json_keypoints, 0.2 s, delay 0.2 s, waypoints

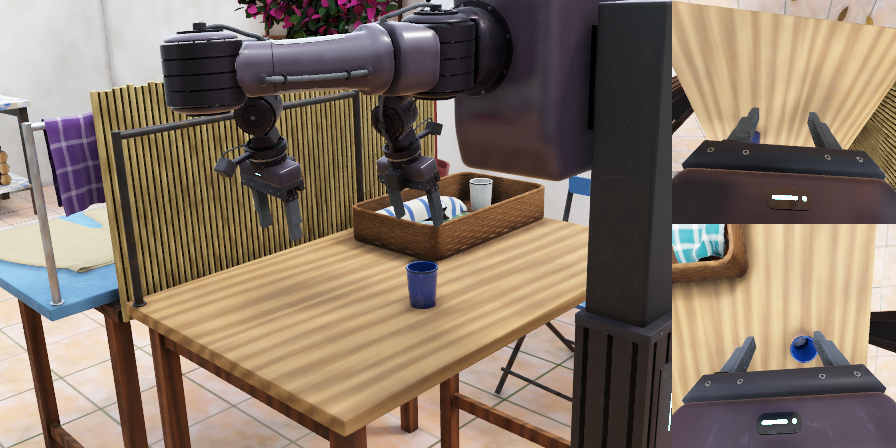R 356 -50 160, 0 -28 -96, -100 -2 1, 84. L 402 247 203, 8 -18 -98, 100 0 8, 70. Camera -588 998 583, 72 -63 -29, -67 -74 -5
{"right": {"points": [355.9, -16.6, 275.0, 407.9, -48.9, 159.5, 304.1, -51.0, 160.0]}, "left": {"points": [392.4, 268.0, 320.9, 447.0, 246.5, 207.0, 357.1, 246.6, 199.6]}}

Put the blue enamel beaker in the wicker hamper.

{"right": {"points": [324.0, 34.6, 256.0, 377.3, 3.2, 140.1, 270.5, 3.2, 140.2]}, "left": {"points": [391.5, 267.8, 321.1, 446.1, 246.2, 207.2, 356.2, 246.3, 199.7]}}
